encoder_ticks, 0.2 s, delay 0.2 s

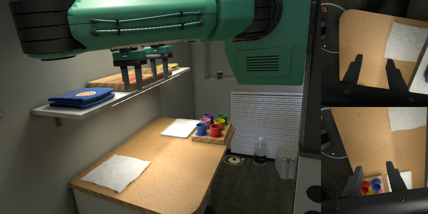R joints 87 16 -84 111 -91 96 3, 458 29 456, 1 -1 -100, 100 3 1, 43. L joints 89 55 -85 127 92 -93 -16, 453 221 456, 1 -1 -100, 100 3 1, 43. Torso joints 834. Base. Camera -31 801 601, 52 -80 -30, -85 -52 -10
3042,2228,1094,3307,1008,3145,2078,43,3065,2674,1078,3498,3091,988,1871,43,834,0,0,2048

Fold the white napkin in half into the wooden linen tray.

3040,2217,1095,3300,1012,3144,2082,43,3063,2686,1080,3496,3103,984,1857,43,834,0,0,2048
